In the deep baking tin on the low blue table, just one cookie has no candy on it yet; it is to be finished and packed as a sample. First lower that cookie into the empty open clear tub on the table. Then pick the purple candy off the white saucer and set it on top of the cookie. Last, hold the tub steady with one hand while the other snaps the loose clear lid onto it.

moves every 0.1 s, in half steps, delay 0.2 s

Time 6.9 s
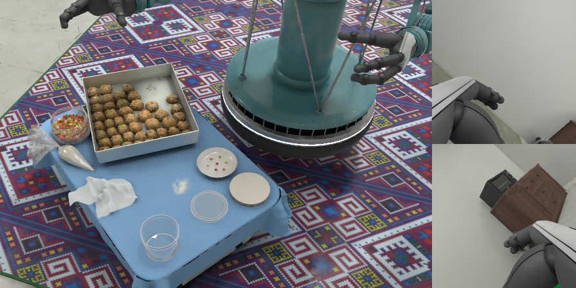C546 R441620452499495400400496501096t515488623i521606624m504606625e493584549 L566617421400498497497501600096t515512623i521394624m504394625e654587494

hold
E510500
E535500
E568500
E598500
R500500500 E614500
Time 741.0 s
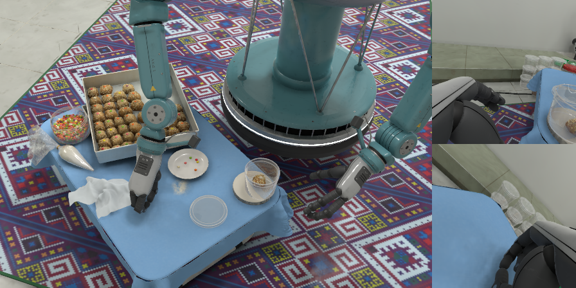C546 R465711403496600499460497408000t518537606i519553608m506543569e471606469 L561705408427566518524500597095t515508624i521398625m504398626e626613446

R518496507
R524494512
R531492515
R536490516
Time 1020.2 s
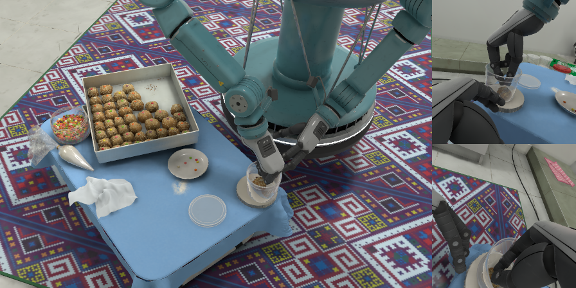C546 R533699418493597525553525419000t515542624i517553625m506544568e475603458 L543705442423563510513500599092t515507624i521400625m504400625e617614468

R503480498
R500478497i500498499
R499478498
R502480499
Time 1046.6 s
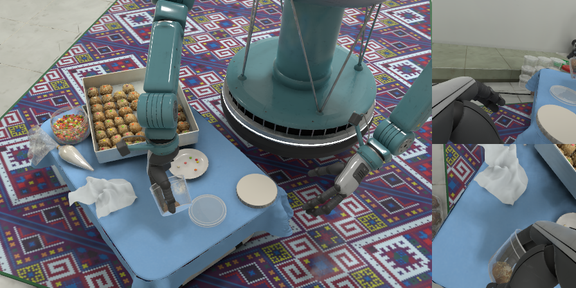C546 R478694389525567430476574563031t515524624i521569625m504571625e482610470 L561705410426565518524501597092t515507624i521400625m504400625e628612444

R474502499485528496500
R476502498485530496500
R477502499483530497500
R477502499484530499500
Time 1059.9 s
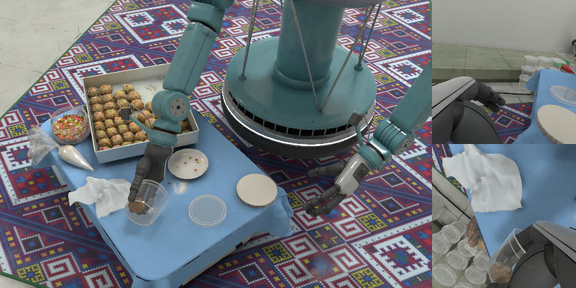C546 R461692391467517407507598516030t514525624i521568625m504571625e507613476 L561705410426565518524501597092t515507624i521400625m504400625e628612444

R498498501527502490500
R498498501524502492500e495496484
R500502500520500493500
R498502501515500497500
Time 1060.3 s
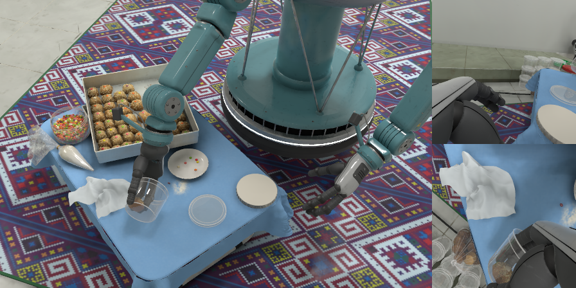C546 R461693392469538413514592536030t514525624i521568625m504571625e509611471 L561705410426565518524501597092t515507624i521400625m504400625e628612444

R500502500508500497500e492500496
Rt501504499
hold
hold
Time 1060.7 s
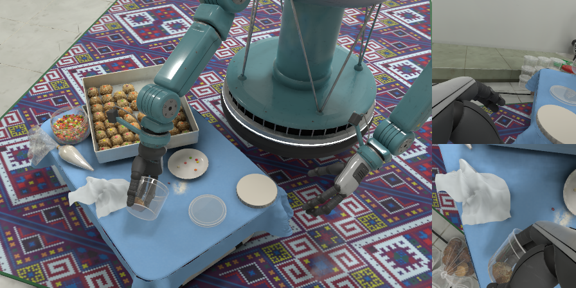C546 R460694392470547417516588544030t514525624i521568625m504571625e507611469 L560705410426565518524501597092t515507624i521400625m504400625e628612444

Rt500503500
hold
R500500500501498502500
Rt500504499i500498499m500496499e494502505
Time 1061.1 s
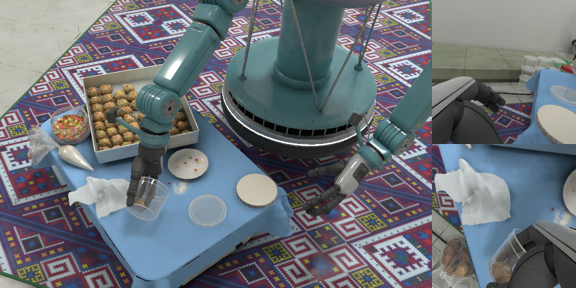C546 R461694392470547417516588544030t515525624i521568625m504571625e507611469 L561705410426565518524501597092t515507624i521400625m504400625e628612444

R504498499503494500500t500505499
R506498501504492499500i500498500e487504509
R509498499506488498500
R510500500506486498500e481504509
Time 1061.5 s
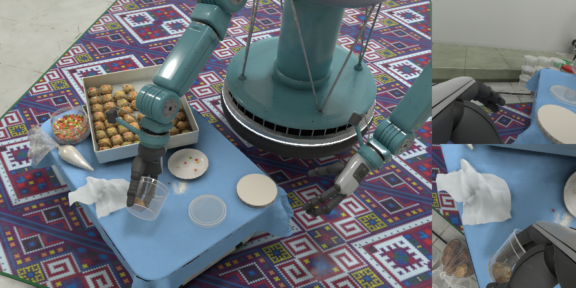C546 R461694392472548417515588546030t515525624i521568624m504571625e506612471 L561705410426565518524501597092t515507624i521400625m504400625e628612444

R512498499509482499500e478504511
R513498501510478497500e471504511
R516498498510474497500e468504511
R520498500512472499500t499504499e466502508
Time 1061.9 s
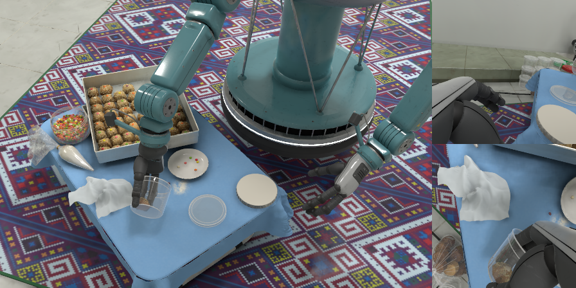C546 R464693392482553417510585552029t515525624i521568625m504570625e501612473 L560705410426565518524501597092t515507624i521400625m504400625e627612444

R523498501514468499500e465500503
R523498501517466500500e469498495
R524498499517466500500
R527498500516466501500
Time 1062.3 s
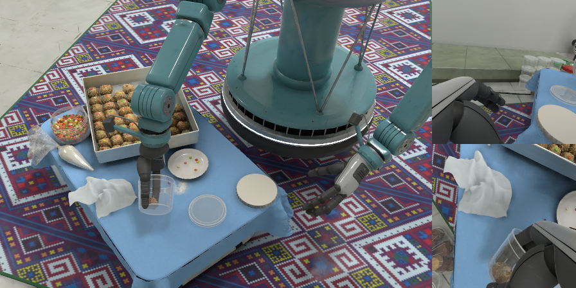C546 R469693392500561421498579561029t514525624i521567625m504570625e494612473 L561705410426565518524501597092t515507624i521400625m504400625e627612444

R527498500515464504500
R527498500515464504500
R528498502514466505500
R528498502515466507500
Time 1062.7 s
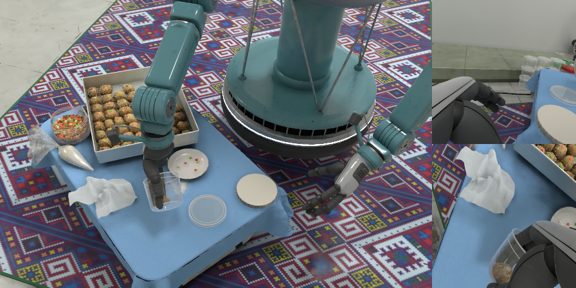C546 R475693392518570431481571567029t514525624i521567625m504570625e492612470 L561705410426565518524501597092t515507624i521400625m504400625e628612444

R530500503515464507500t500504499
R530500503513464508500
R529500506513466508500
R529500506513466508500
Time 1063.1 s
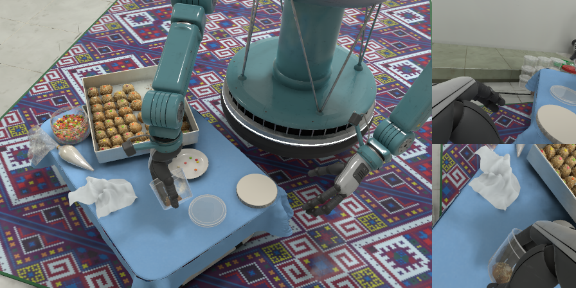C546 R482693393531578445460563567029t514525624i521567625m504570625e493611467 L561705410426565518524501597092t515507624i521400625m504400625e628612444

R529500506511466509500
R531500505510466510500
R530502508510466510500
R530502508508464511500
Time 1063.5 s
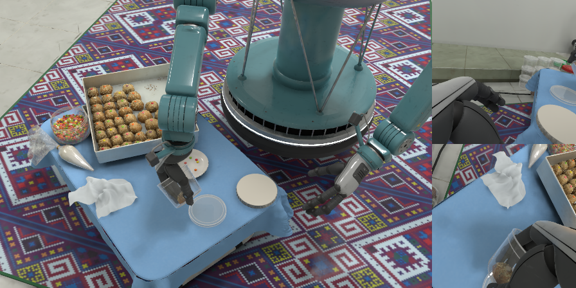C546 R488694395537584461440554559029t514525624i521567625m504570625e494610465 L561705410426565518524501597092t515507624i521400625m504400625e628612444

R530502510509464513500
R530502510507466512500t501504499
R530504510507466512500t501504500e499500498
R531504512507466512500e492498499
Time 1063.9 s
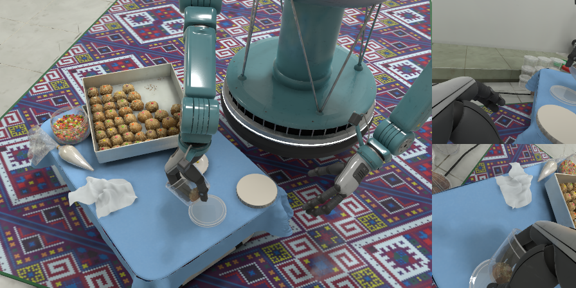C546 R495694398538590477422544545029t514525624i521567625m504570625e496610464 L561705410426565518524501597092t515507624i521400625m504400625e628612444

R528504512505466514500t500503500e496500501
R527504513504466512500t499504500m501496499
R527504513504464512500
R529502513502464513500
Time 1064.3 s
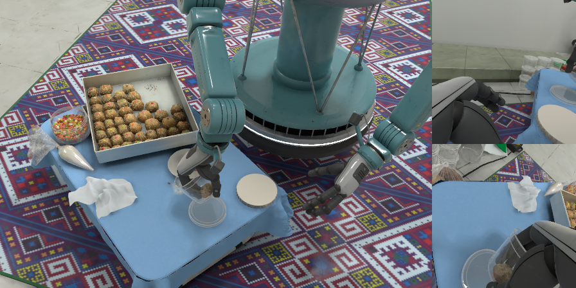C546 R501695401533594489409534525028t515525624i521567625m504570625e496610465 L560705410426565518524501597092t515507624i521400625m504400625e628612444

R528504514501466514500t500505499i500499500m500495499
R526506516499466513500
R525504514499466513500
R526504516499466513500t500504499
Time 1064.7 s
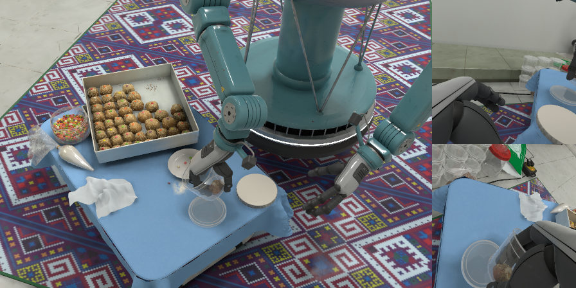C546 R506696404525597498403525501027t514526625i521566625m504570625e498611467 L561705410426565518524501597092t515507624i521400625m504400625e628612444

R526504516499466513500
R523504515497464512500
R522506516495464511500
R523506518495466511500
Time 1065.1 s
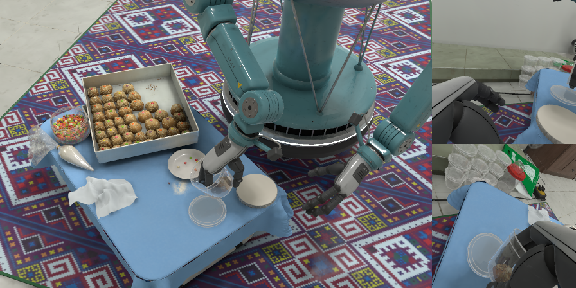C546 R511697407515599503404515476027t514526624i521566625m504570625e499612471 L561705410426565518524501597092t515507624i521400625m504400625e628612444

R525504517495466511500
R523504518495466511500
R520506517493466510500e486502515
R519506516493466510500
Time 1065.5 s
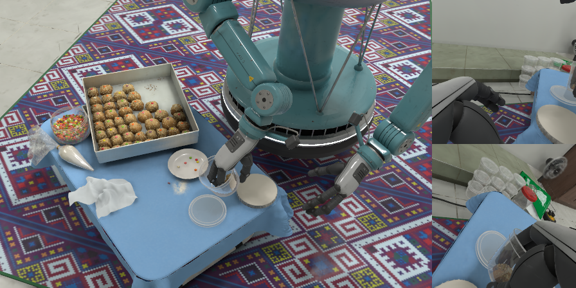C546 R516698411506600502413506451027t514526624i521566625m504570625e498613476 L561705410426565518524501597092t515507624i521400625m504400625e628612444

R519506516493466508500
R520506517493466508500
R519504516490464507500
R516504515490464507500
